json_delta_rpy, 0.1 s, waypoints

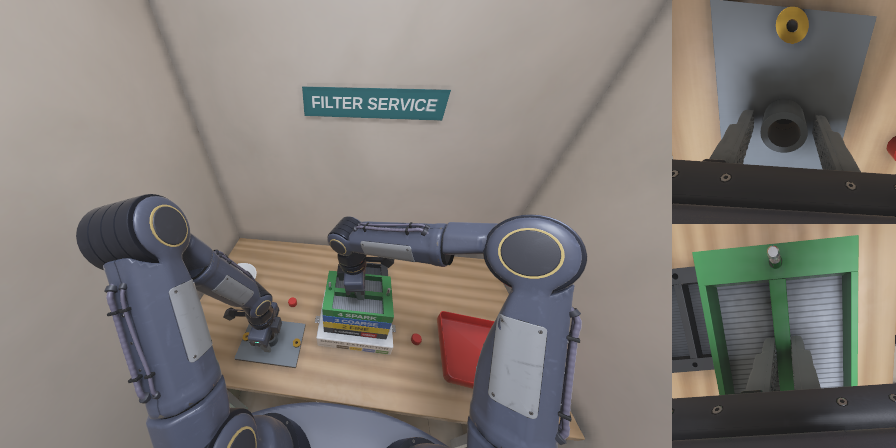R 425 -13 973, 0 -21 -98, -100 -1 0, 13. L 333 252 811, 0 0 -100, 100 1 0, 56. Base. Camera 57 12 1539, 75 10 -65, 13 -99 0

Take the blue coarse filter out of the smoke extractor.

{"right": {"position": {"x": 0.0, "y": 0.0, "z": 70.0}, "rotation": {"roll": 0.1, "pitch": 0.2, "yaw": 0.0}, "grip": 0.07}, "left": {"position": {"x": 1.3, "y": -9.9, "z": 80.0}, "rotation": {"roll": 0.0, "pitch": 0.1, "yaw": 0.2}}, "base": {"forward": -0.3, "left": -0.4, "turn_left": 0.0}}
